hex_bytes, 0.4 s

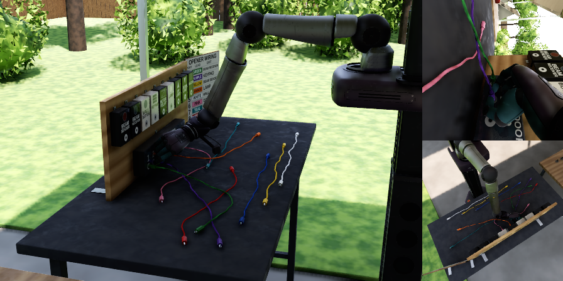R -181 601 1625, -76 65 3, -21 -21 -95, 5, tips 20 31 107, 19 58 108, 7 45 62, -10 44 56, -22 42 51. Base. Camera 645, 0 31 95, 100 0 0

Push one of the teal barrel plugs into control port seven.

7C482E713805820807F077E58288007F28218008007F884E8067EB83B7F77FD81F800800800
